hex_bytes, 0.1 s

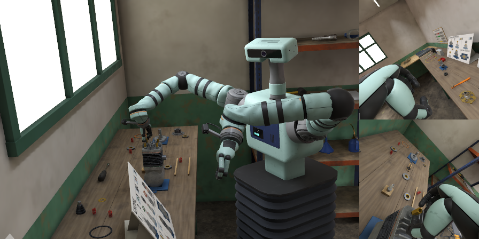R -203 660 1914, 0 100 0, 32 0 95, 12, tips 14 22 90, 14 57 91, 5 37 62. L 70 473 1020, -31 91 -28, 0 30 96, 13, tips 14 -21 91, 14 -57 91, 6 -36 62. Base. Camera 886, -2 28 96, 100 7 0

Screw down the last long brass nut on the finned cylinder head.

7FE8047FD8057FB553E8E80081A8008007D9800800800800800800800800800800D70800800800800800800800800800800800800
